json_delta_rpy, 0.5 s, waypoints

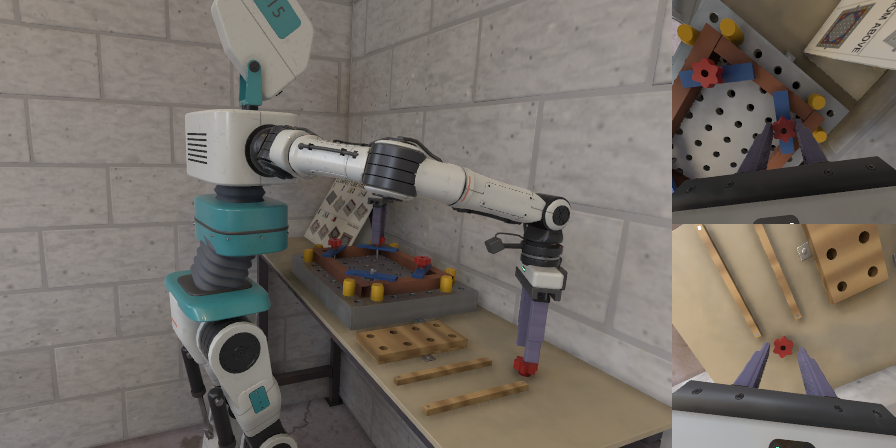R 364 -637 54, 0 1 -100, 69 72 0, 52. L 493 -19 118, 0 1 -100, 81 59 0, 41. Base. Camera -353 -1058 424, 54 82 -19, 84 -54 3

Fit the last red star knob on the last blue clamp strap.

{"right": {"position": {"x": -1.3, "y": -1.3, "z": -32.9}, "rotation": {"roll": -0.1, "pitch": 0.0, "yaw": 3.0}}, "left": {"position": {"x": -0.1, "y": -0.1, "z": -1.9}, "rotation": {"roll": -0.2, "pitch": 0.4, "yaw": 0.1}, "grip": 0.24}}
